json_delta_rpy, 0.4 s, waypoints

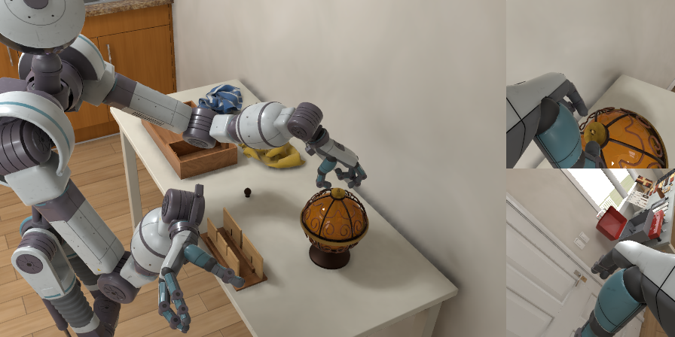R 490 -588 479, 69 -68 -25, -70 -72 0, 119, tips 21 -14 152, 30 130 154, 6 130 155. L 835 34 281, 0 -5 -100, -100 -9 0, 30, tips 24 -23 133, 24 -93 135, 9 -54 93. Base. Camera 558 -1369 1379, 1 80 -59, 100 1 2

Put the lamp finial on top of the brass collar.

{"right": {"position": {"x": -0.1, "y": 0.0, "z": 0.2}, "rotation": {"roll": 0.0, "pitch": 0.1, "yaw": 0.0}}, "left": {"position": {"x": -0.6, "y": -0.8, "z": 12.0}, "rotation": {"roll": 0.0, "pitch": 0.1, "yaw": 0.0}, "thumb": {"thumb_x": -0.1, "thumb_y": -0.1, "thumb_z": -0.1}, "index": {"index_x": 0.7, "index_y": -0.3, "index_z": 0.0}, "middle": {"middle_x": 0.0, "middle_y": 0.0, "middle_z": 0.1}}, "base": {"forward": 0.1, "left": -0.3, "turn_left": 0.0}}
